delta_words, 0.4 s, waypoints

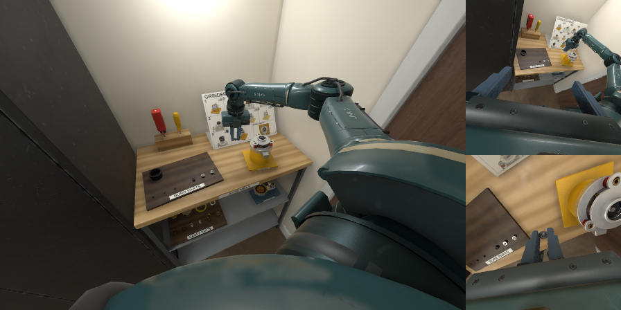R 11 408 570, 0 100 0, 99 0 15, 15. L -308 -14 12, 12 60 79, 98 -21 0, 110. Base. Head -38 42. Camera 573, 0 67 74, 100 0 0

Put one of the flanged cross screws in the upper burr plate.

R right 82 up 10 away 51 ccw 2 close 5 L right 0 B500500500 E502500
